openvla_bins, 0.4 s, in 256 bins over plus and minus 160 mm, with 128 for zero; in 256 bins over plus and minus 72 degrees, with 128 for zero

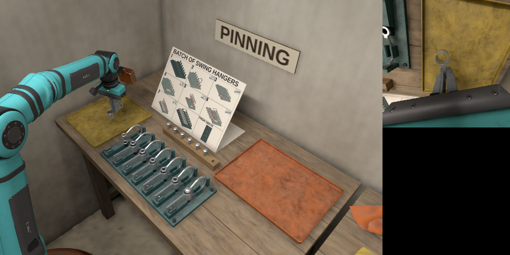R -330 -84 1333, 0 75 66, -91 -28 32, 4. Base. Camera 900, 0 -75 -66

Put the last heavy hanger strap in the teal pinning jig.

129 143 88 128 98 102 1 128 128 128
